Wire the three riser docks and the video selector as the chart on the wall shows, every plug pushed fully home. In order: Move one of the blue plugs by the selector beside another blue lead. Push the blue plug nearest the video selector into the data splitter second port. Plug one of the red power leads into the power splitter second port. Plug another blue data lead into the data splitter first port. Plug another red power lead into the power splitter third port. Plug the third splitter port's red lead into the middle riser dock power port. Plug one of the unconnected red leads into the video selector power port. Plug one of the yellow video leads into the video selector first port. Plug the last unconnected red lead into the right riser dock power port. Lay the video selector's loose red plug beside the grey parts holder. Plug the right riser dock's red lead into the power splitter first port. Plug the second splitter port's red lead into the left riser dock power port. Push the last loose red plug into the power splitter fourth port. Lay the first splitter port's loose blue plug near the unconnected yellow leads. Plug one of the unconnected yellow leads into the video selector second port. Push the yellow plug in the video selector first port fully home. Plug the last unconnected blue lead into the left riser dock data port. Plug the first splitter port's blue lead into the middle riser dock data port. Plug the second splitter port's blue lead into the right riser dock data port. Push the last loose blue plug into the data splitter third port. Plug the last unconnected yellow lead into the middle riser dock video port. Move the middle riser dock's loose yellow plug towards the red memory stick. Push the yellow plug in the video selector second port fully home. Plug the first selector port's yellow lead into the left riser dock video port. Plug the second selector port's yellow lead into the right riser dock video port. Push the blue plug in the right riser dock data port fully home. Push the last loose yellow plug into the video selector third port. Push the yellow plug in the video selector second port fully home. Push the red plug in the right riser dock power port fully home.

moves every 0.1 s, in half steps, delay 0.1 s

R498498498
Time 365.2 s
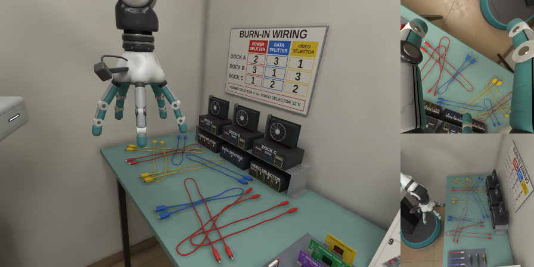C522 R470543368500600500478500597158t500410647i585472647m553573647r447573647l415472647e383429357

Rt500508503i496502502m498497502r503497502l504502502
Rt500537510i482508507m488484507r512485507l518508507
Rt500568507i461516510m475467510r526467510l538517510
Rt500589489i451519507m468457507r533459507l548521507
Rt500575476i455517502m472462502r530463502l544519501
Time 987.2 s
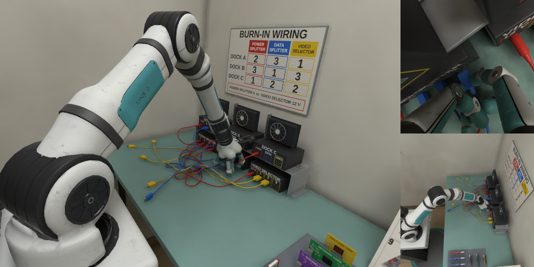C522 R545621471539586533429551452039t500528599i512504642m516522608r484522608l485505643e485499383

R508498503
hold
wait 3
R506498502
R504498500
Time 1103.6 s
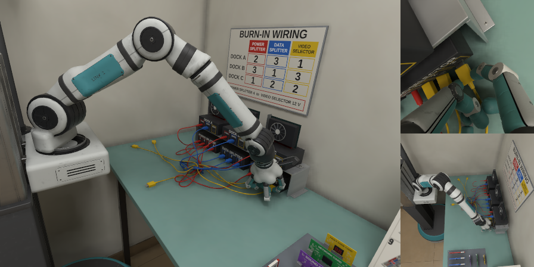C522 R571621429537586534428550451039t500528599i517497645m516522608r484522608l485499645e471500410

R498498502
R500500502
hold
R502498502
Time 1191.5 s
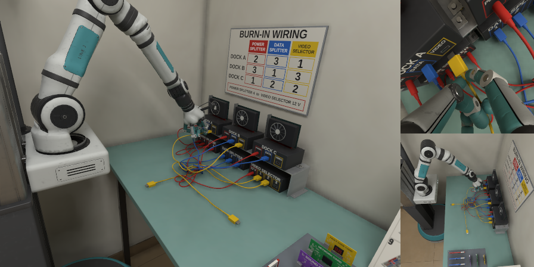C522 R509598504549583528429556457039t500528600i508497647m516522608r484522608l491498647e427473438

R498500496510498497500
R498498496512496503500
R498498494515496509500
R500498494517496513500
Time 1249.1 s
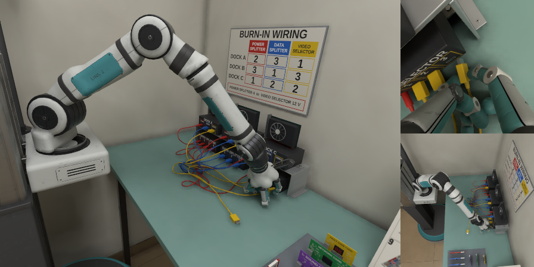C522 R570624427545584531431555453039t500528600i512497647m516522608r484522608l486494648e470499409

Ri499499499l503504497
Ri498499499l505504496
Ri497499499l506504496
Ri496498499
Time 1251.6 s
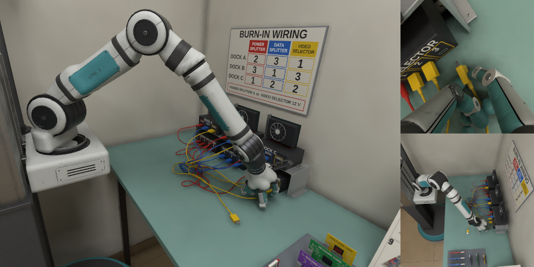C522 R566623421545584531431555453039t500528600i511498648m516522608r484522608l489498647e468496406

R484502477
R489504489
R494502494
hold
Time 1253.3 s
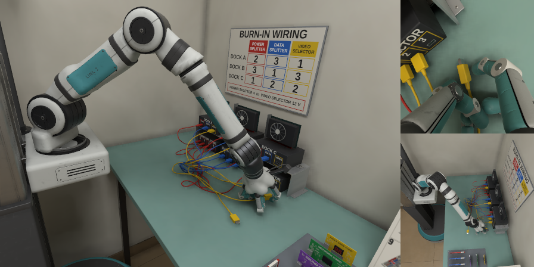C522 R564623417545584531431555453039t500528600i523493647m516522608r484522608l477493647e467496405

R496492506
R495488512
R491490517
R491494519
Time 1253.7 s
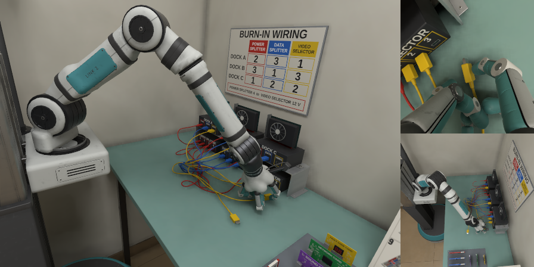C522 R563622420545584531431555453039t500528599i523493647m516522608r484522608l477492647e466495406

R491494519
R491494517
R495496510
hold
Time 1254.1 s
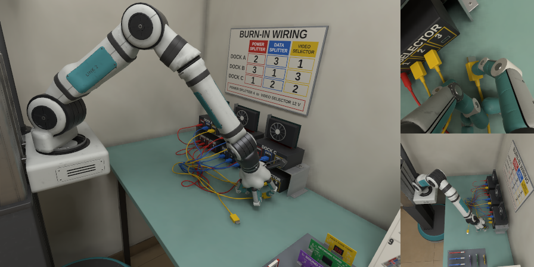C522 R562621423545584531431555453039t500528600i523493647m516522608r484522608l477492647e465494408

hold
hold
hold
R496498498496512504500
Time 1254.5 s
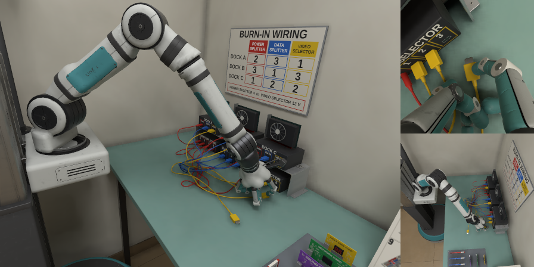C522 R562622423545584531431555453039t500528600i523493647m516522608r484522608l477492647e465494408

R496498496495522510500
R498498498495524510500
R498498496495526510500
R498498496493526511500
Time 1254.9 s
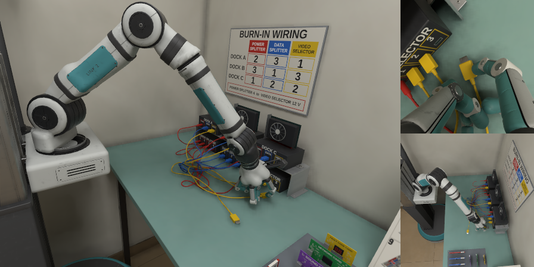C522 R562622422543588520420547464039t500528599i523493647m516522608r484522608l477492647e465493411

R498498496493524511500
R500504496496516506500
R498510498
R498510500
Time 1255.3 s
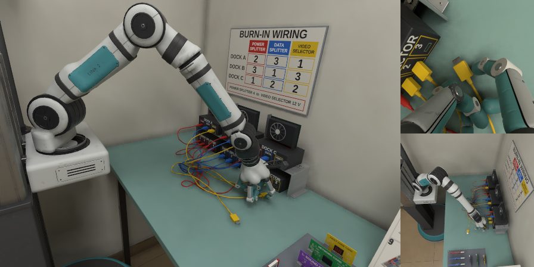C522 R562623421540591513414542472039t500528600i523493647m516522608r484522608l477492647e465493412

R498506500
hold
hold
hold
Ri491503500l509503500
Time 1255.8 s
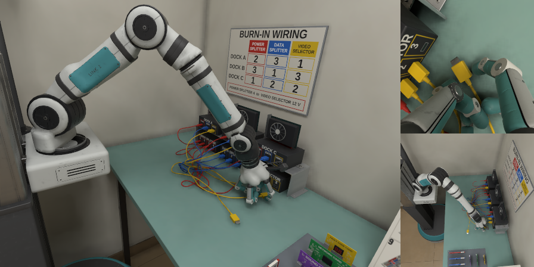C522 R562624422540591513414542472039t500528599i523493647m516522608r484522608l477492647e466494413

Ri484505494l516505494
Ri483505492l517505492
Ri481505488l518506489
Ri481503488l519504488
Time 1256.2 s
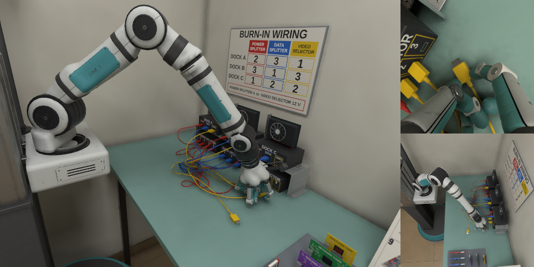C522 R562624422540591513414542472039t500528600i516498645m516522608r484522608l484497645e466494413

hold
Ri482501490l519501489
hold
hold
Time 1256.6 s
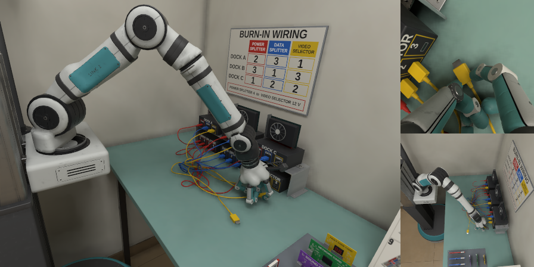C522 R562624422540591513414542472039t500528599i515498645m516522608r484522608l484498645e466494413

R498492500
R500486502500498500500
R508488505502488498500
R515494511504478496500
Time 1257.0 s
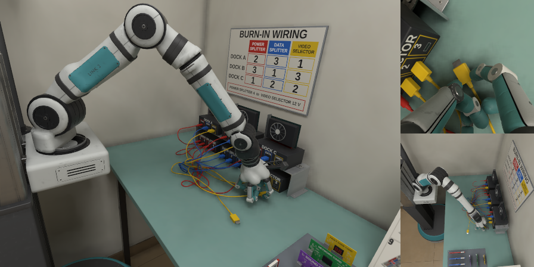C522 R563622422540590515415543469039t500528600i515498645m516522608r484522608l484497645e465494412

R519496513506474496500
R519494513506474496500
R519494513508474495500
R517496511506476496500
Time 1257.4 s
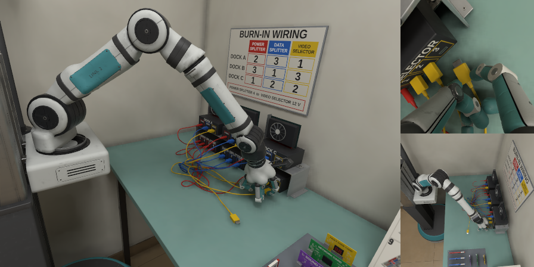C522 R567622426539588526424547455039t500528599i515498645m516522608r484522608l484497645e468497410

R511496507504484498500
hold
hold
hold
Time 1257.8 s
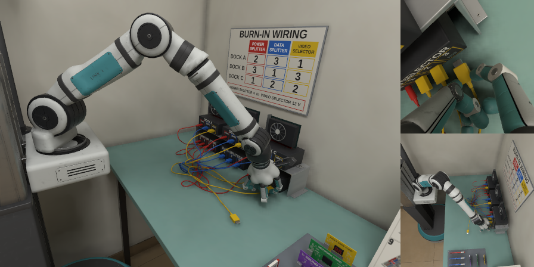C522 R569622427537588530428548451039t500528600i515498645m516522608r484522608l484497645e469498410

hold
hold
hold
hold
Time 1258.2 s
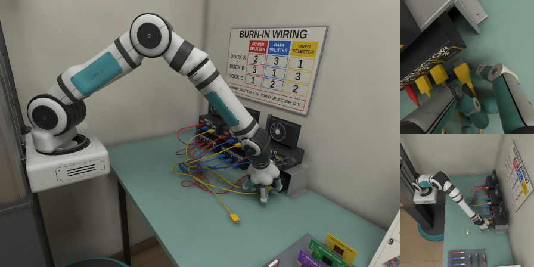C522 R569622427538588530428548451039t500528599i515498645m516522608r484522608l484497645e469498410

hold
hold
hold
hold
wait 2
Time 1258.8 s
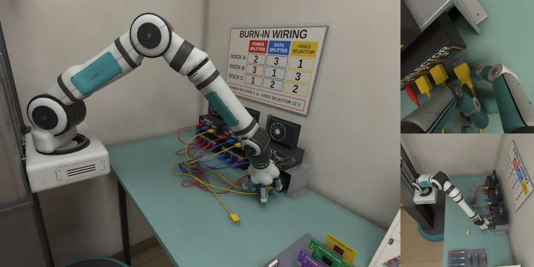C522 R569622427538588530428548451039t500528600i516499645m516522608r484522608l484497645e469498410

hold
hold
hold
hold
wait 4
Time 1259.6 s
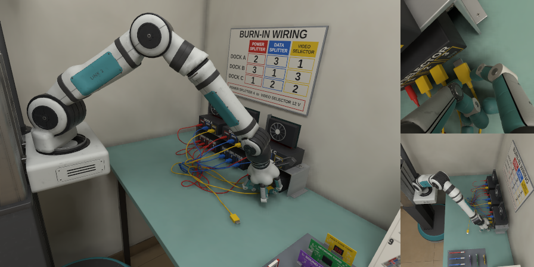C522 R569622427538588530428548451039t500528600i516499645m516522608r484522608l484497645e469498410

hold
hold
hold
hold
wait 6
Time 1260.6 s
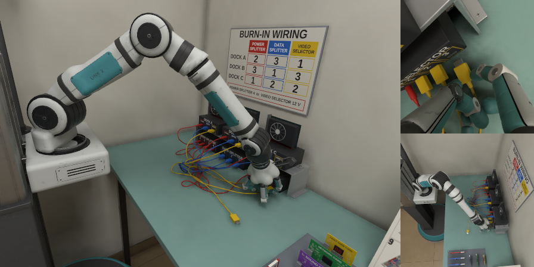C522 R569622427538588530428548451039t500528600i516499645m516522608r484522608l484497645e469498410

hold
hold
hold
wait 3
R502500502502492500500
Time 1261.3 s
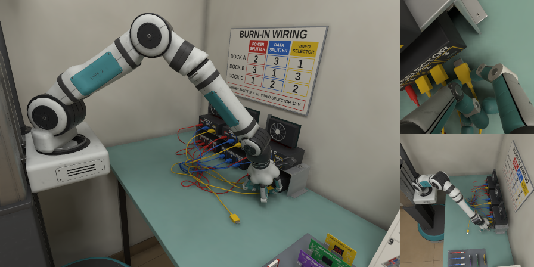C522 R569622427538588530428548451039t500528600i516499645m516522608r484522608l484497645e469498410

R508500503504486502500
R510500503504490502500
R506498504
hold
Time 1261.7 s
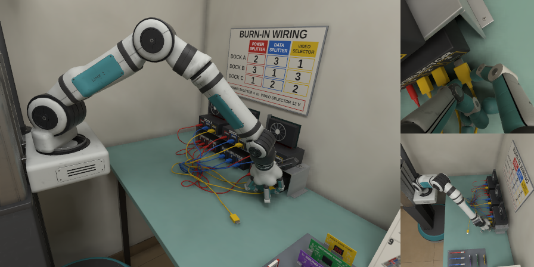C522 R570622428534587535431549447039t500528600i516499645m516522608r484522608l484496645e471501409

R500496502
hold
hold
hold
hold
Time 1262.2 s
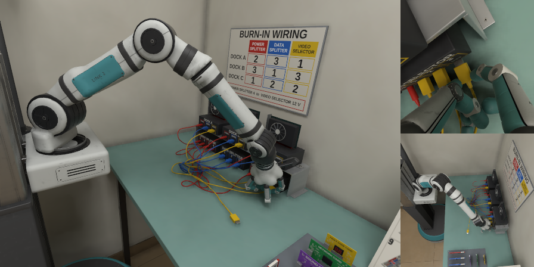C522 R571622428535587535431549447039t500528599i516499645m516522608r484522608l484496645e471501409

hold
hold
hold
hold
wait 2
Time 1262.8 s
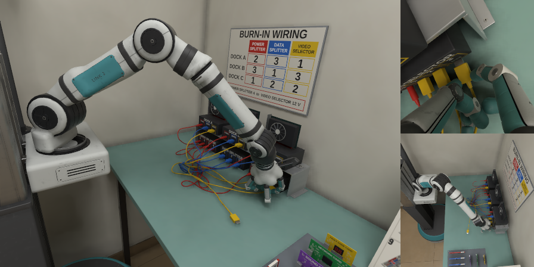C522 R571622428535587535431549447039t500528599i516499645m516522608r484522608l484496645e471501409

hold
hold
R498496500
R498494502
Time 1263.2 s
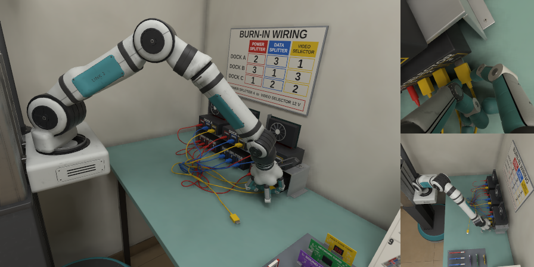C522 R571622428535587535431549447039t500528600i516499645m516522608r484522608l484496645e471501409

R498496504
R500498504
hold
R500496500
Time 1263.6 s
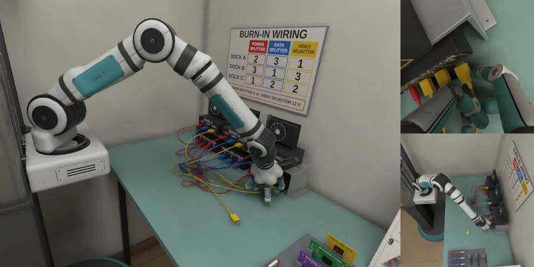C522 R571622429535587535431549447039t500528599i515500645m516522608r484522608l484496645e471501409

hold
hold
R500498502
hold
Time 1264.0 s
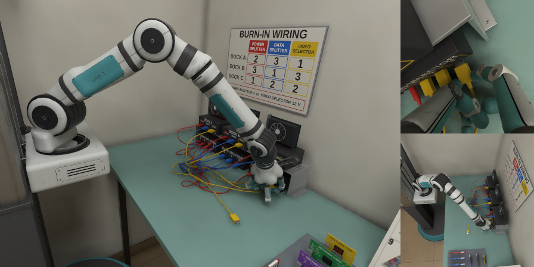C522 R571621429535587535431549447039t500528600i515500645m516522608r484522608l484497645e471501409

R502498502
R502498502
hold
R500498502
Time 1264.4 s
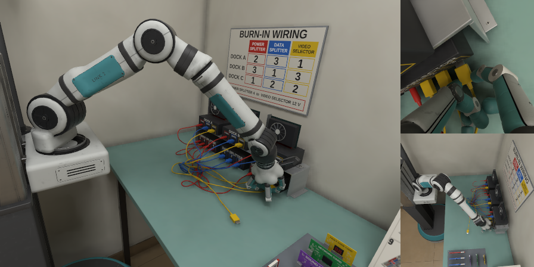C522 R572621429535587535431549447039t500528599i515501644m516522608r484522608l484497645e472501409

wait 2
R502498502
R504498504502500498500
R504496504502500496500
R506496504504500496500
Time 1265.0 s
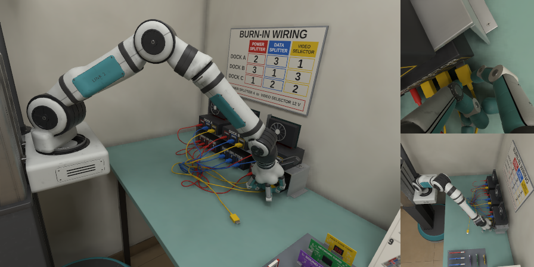C522 R572621429535587535431550447039t500528600i515502644m516522608r484522608l484499645e472502409

R508496505504500496500
R509498507504500496500
hold
hold
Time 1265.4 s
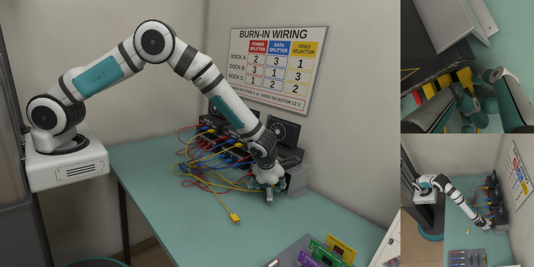C522 R573621430537585537432552448039t500528599i514505643m516522608r484522608l483502644e472502409

R504498504498500496500
R502498504493500493500
R502500506493502493500
R504500506494502494500
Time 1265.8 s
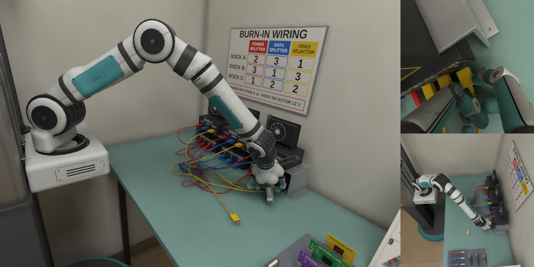C522 R573621430540585535434553447039t500528599i514504643m516522608r484522608l483502644e471501410

R504500506496500496500
R504498506
hold
hold
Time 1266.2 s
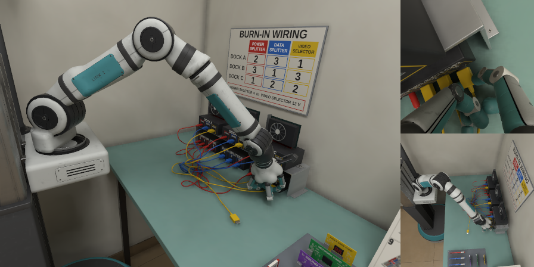C522 R573621430541585533434553446039t500528600i514505643m516522608r484522608l483502644e471500411

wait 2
R502500502
R500500500
R498500500
R498500498
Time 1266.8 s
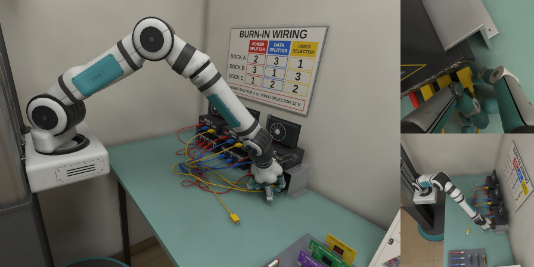C522 R573621430541585533435553446039t500528600i514504643m516522608r484522608l483501644e471500410

R498500498
hold
hold
Ri501497498l500499498
Ri509497500l491497499
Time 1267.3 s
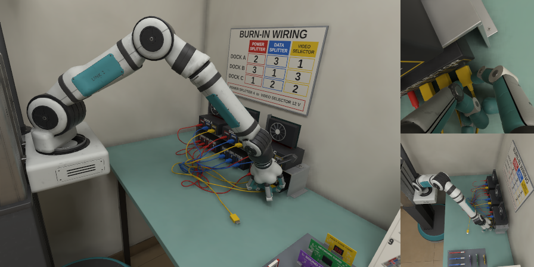C522 R573621429541585533435553446039t500528599i515503644m516522608r484522608l483500645e471500410

Ri509497500
Ri509497499l490496500
Ri506498499l491497502
Ri502500500l493499505
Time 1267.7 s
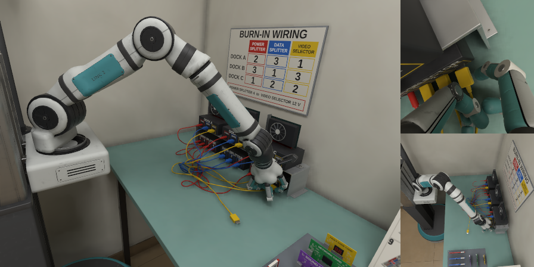C522 R573621429542585533435553446039t500528600i524499642m516522608r484522608l477497642e471500410

Rl502503502
Ri499501500l508506500
Rl508507500
Ri499500500l508507500
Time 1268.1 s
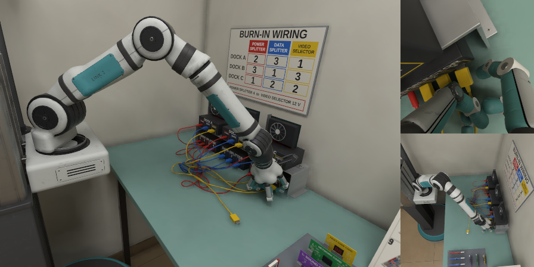C522 R573621430541585533435553446039t500528599i525499642m516522608r484522608l481499644e471500410

Rl504504500
Rl500499500
Rl496495499
Rl493491500
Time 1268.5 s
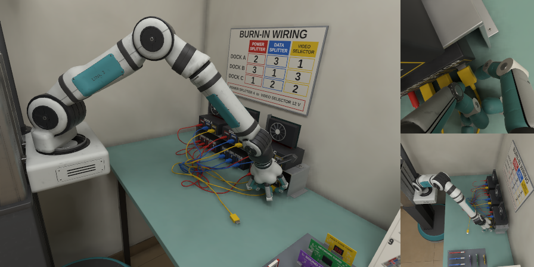C522 R573621430541585533435553446039t500528599i524499643m516522608r484522608l484502645e471500410

Rl493490500
Rl494495500
Rl496500500
Rl498506501
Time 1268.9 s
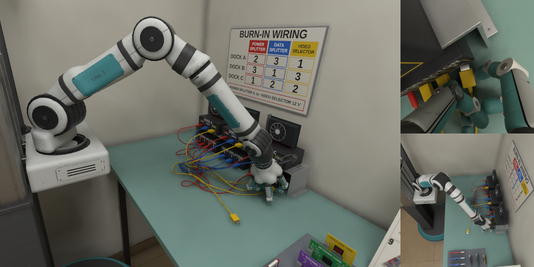C522 R573621429542585533435553446039t500528600i524499643m516522608r484522608l478493644e471500410

Rl500511502
R496496500l504514500
R494494496l504513499
R494492494l503506500
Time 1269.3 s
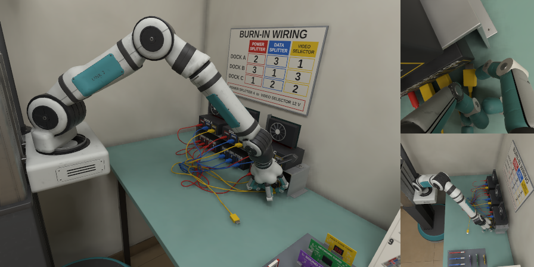C522 R572621429541585533435553446039t500528599i524499643m516522608r484522608l480505644e470500410

R494490494i498498502l502493501
Ri497496503l501488502
Ri496496503l500489502
R498498500i497497502l500493501
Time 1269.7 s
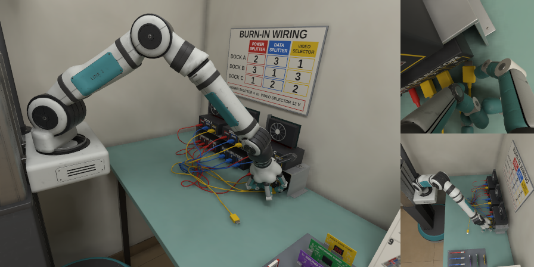C522 R572620428542585533435553446039t500528600i523496645m516522608r484522608l483500645e470499410

hold
Ri498499500l502499501
Ri491502500l509502500
Ri491502500l508502500
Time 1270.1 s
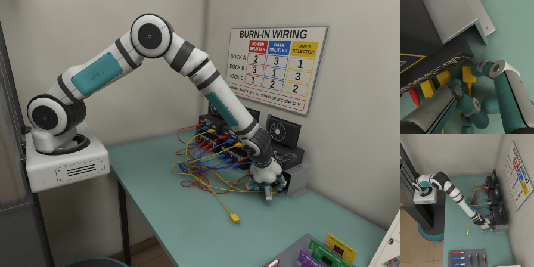C522 R572620429542585533435553446039t500528599i520494646m516522608r484522608l484495647e470499410

Ri491503499l505501500
Ri495502500
hold
Ri499500500
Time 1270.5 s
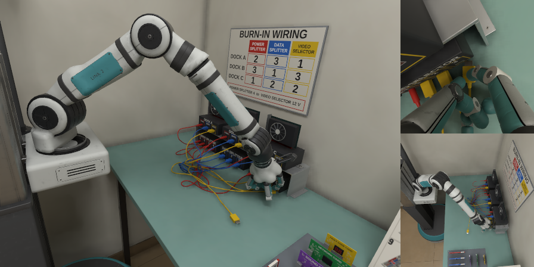C522 R572620428542585533435553446039t500528600i511497647m516522608r484522608l490497647e470499410

hold
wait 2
R498504500
R498510500
R498510500
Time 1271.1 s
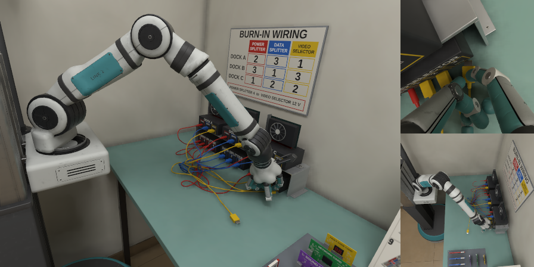C522 R572621429541585533435553446039t500528599i510497646m516522608r484522608l490497647e470499410

R498508498
R495506490l500502500
R491506483i500501501l500503500
R490506475i501503501l500507499
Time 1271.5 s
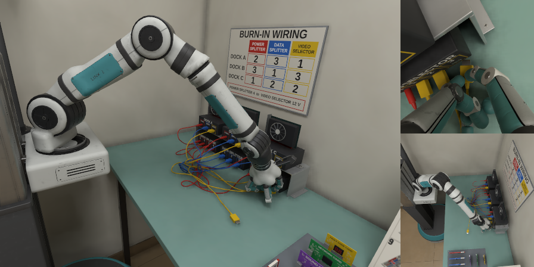C522 R571622427542585533435553446039t500528600i510496647m516522608r484522608l491493647e470499409

R490504471i500501500l499511498
R490504473l499515497
R490502477l498514498
R495492486i500499500l500499501
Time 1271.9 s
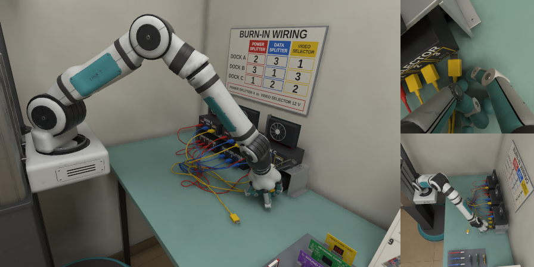C522 R569623422542585533435553446039t500528599i510498647m516522608r484522608l489507645e470499406

R495486492l501492502
R494486494l501491501
R492486495
Rl500497500
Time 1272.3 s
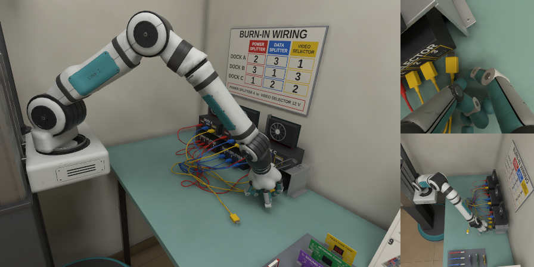C522 R568620420542585533435553446039t500528600i509497647m516522608r484522608l490498646e468497406

hold
R498498500
hold
Ri509497501l491497501
hold
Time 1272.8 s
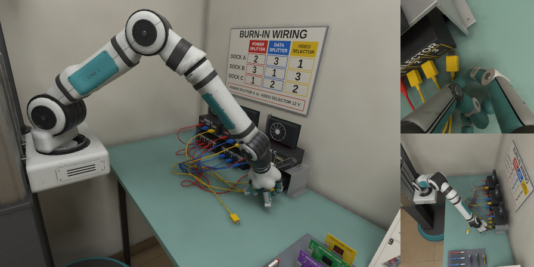C522 R568620420542585533435553446039t500528599i511496647m516522608r484522608l489496646e468497406

Ri509497500l491497500
Ri508497500l492497500
Ri506498499l494498500
hold
